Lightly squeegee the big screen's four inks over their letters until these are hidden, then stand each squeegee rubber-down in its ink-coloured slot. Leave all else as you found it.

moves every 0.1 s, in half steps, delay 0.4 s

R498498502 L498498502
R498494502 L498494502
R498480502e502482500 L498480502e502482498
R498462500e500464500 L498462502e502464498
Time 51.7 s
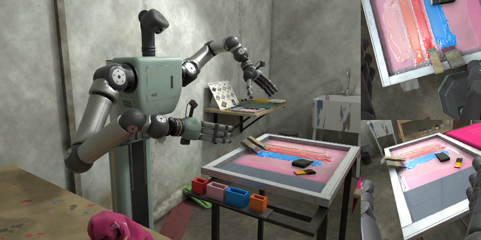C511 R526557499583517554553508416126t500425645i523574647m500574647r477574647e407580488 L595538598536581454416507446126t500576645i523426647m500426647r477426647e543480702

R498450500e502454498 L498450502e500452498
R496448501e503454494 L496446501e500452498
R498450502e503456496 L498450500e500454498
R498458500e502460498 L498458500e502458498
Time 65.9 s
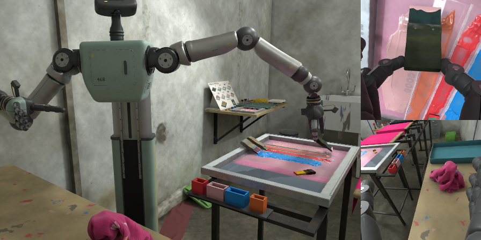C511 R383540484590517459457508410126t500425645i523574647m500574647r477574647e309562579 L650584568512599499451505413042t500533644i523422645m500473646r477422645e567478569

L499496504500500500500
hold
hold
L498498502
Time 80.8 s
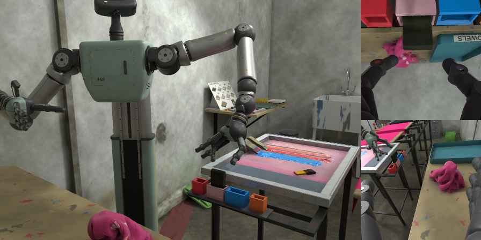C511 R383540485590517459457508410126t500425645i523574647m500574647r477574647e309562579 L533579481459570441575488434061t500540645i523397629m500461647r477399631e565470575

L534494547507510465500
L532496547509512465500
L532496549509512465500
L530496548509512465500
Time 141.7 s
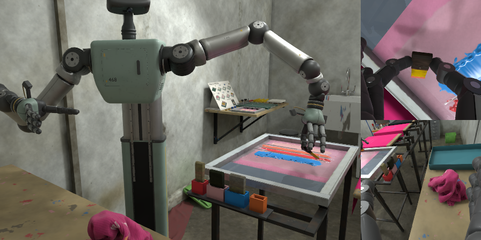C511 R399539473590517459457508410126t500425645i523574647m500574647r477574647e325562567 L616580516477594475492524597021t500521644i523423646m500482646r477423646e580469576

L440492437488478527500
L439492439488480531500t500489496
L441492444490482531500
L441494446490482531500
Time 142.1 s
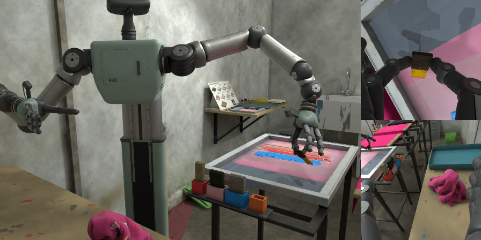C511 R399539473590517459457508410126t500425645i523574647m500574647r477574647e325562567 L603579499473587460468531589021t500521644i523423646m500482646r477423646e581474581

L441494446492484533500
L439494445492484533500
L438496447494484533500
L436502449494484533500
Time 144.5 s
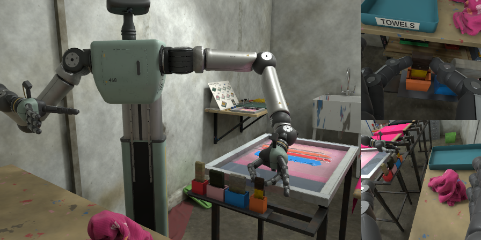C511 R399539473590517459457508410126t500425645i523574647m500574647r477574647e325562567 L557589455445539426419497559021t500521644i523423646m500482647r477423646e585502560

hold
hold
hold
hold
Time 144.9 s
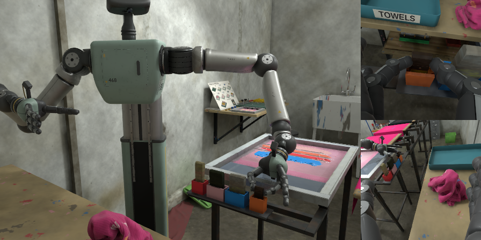C511 R399540473590517459457508410126t500425645i523574647m500574647r477574647e325562567 L557595455445539426419497559021t500521644i523423646m500482647r477423646e584503553

hold
L498494502
hold
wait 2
Lt500492497m500513495
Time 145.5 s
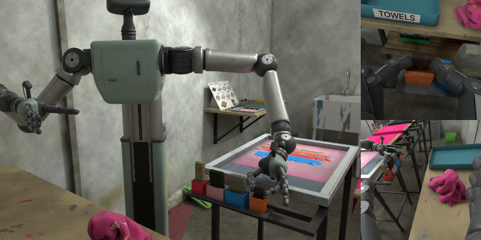C511 R399540473590517459457508410126t500425645i523574647m500574647r477574647e325562567 L557595455445539426419497559021t500521644i523423646m500482647r477423646e584503553

Lt500497500m500504499
L500498502t500501500m500499500
hold
Lt500501500
Lm500499500
Lt500503500m500498500
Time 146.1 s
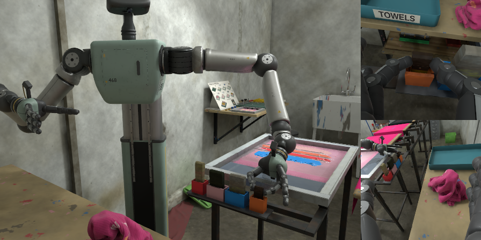C511 R399539473590517459457508410126t500425645i523574647m500574647r477574647e325562567 L557595455445539426419497559022t500521644i523423646m500481647r477423646e584503553

Lm500497500
Lm500498500
Lt500501500i500487493m500498500r500488493
L498496502i500486492r500481489
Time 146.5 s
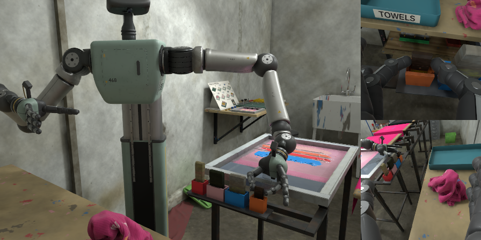C511 R399539473590517459457508410126t500425645i523574647m500574647r477574647e325562567 L557595455445539426419497559026t500523645i523423646m500479647r477423646e584503553

L498482502i500486492r500480488e505494511
L500464502t500501500i500487491m500499499r500485490e506486527
L497446506t500505500i500489492m500495499r500492493e508478547
L494432513500500498500t500508500i500490493m500492500e507474566
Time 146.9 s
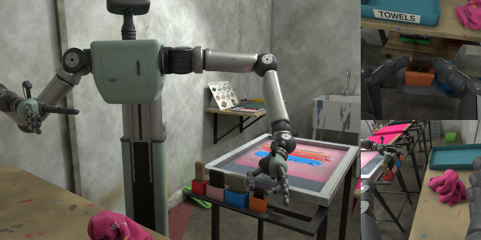C511 R399539473590517459457508410126t500425645i523574647m500574647r477574647e325562567 L557595455445539426419497559031t500525645i523421645m500477647r477421645e584503553

L484418530503498496500t500511500m500489500r500497497e504466587
L473418549505494495500t500512500m500488500r500498498e495458596
L470418559503494492500t500513500m500488500e489454597
Re501502496 L471426555503496492500t500513500i500498498m500488500e484460587
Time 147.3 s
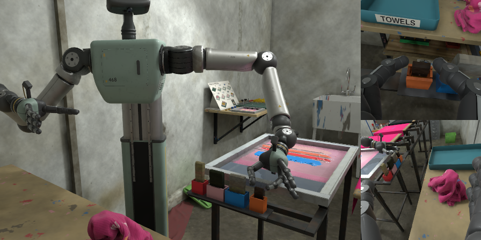C511 R399539473590517459457508410126t500425645i523574647m500574647r477574647e325562567 L557589456445539426419497559033t500526645i523404634m500475646r477400632e585501559

L474440543503496494500t500513500m500488500
L482456530502498498500t500513500m500488500r500495495
L490480517
L497492506500500500500
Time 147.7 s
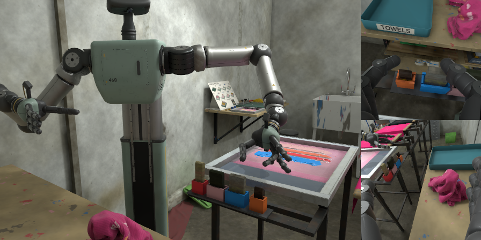C511 R399540473590517459457508410126t500425645i523574647m500574647r477574647e325563567 L553572464450543425417499555058t500538645i523399631m500463646r477402633e584492580

hold
hold
hold
hold
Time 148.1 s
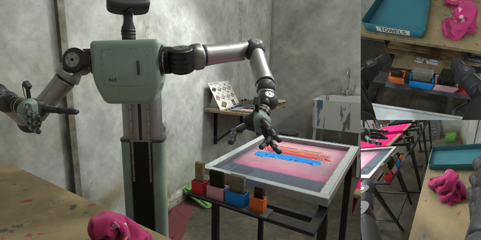C511 R398539473590517459457508410126t500425645i523574647m500574647r477574647e325562567 L549563471452546425416500554082t500550645i523399631m500450647r477402634e581486590

hold
hold
hold
hold
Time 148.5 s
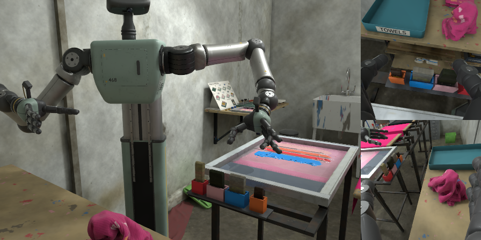C511 R399539473590517459457508410126t500425645i523574647m500574647r477574647e325562567 L549562471452546425416500554089t500554645i523399631m500447647r477402633e581486591

hold
hold
hold
hold
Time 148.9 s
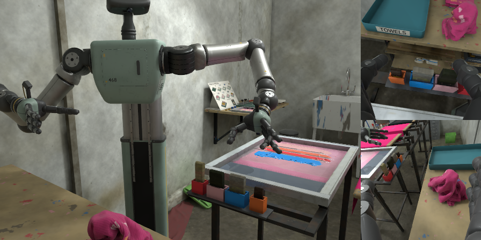C511 R399539473590517459457508410126t500425645i523574647m500574647r477574647e325562567 L549562471452546425416500554089t500554645i523399631m500447647r477402633e581486591

hold
hold
hold
hold
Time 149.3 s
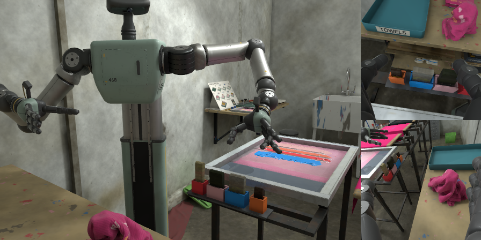C511 R399539473590517459457508410126t500425645i523574647m500574647r477574647e325562567 L549562471452546425416500554089t500554645i523399631m500447647r477402633e581486591

done
